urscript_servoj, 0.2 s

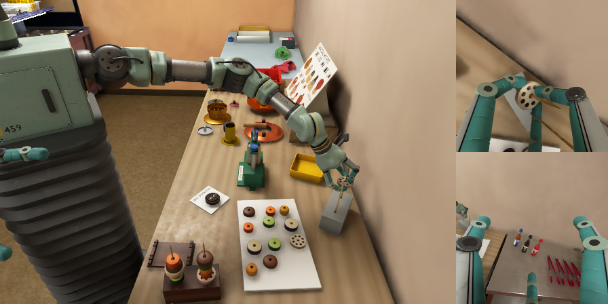R joints 47 20 -23 136 70 -83 140, 499 -7 506, 63 77 -7, 76 -63 -14, 142, tips 0 -82 147, 71 41 147, -71 41 147. L joints 36 79 -59 61 75 -41 -137, 430 800 138, 40 45 -79, 68 43 59, 28, tips 0 14 140, 26 -3 143, -26 -4 143. Torso joints 478. Base. Camera 886 129 764, -73 38 -57, 47 88 -2
servoj([0.8134, 0.3456, -0.4013, 2.3662, 1.2251, -1.4514, 2.4462]) # right
rq_move(0) # right
set_thumb([0.000, -0.082, 0.147]) # right
set_index([0.071, 0.041, 0.147]) # right
set_middle([-0.071, 0.041, 0.147]) # right
servoj([0.6238, 1.3864, -1.0269, 1.0673, 1.3164, -0.7089, -2.3887]) # left
rq_move(205) # left
set_thumb([0.000, 0.014, 0.140]) # left
set_index([0.026, -0.003, 0.143]) # left
set_middle([-0.026, -0.004, 0.143]) # left
set_torso([0.478])
set_base([0.000, 0.000, 0.0000])

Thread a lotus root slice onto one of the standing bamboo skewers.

servoj([0.8162, 0.3417, -0.4046, 2.3629, 1.2228, -1.4534, 2.4468]) # right
servoj([0.6279, 1.3609, -1.0292, 1.0313, 1.3433, -0.7219, -2.4242]) # left
rq_move(232) # left
set_thumb([0.000, 0.012, 0.139]) # left
set_index([0.003, -0.002, 0.135]) # left
set_middle([-0.004, -0.003, 0.135]) # left
set_base([0.000, 0.000, 0.0003])
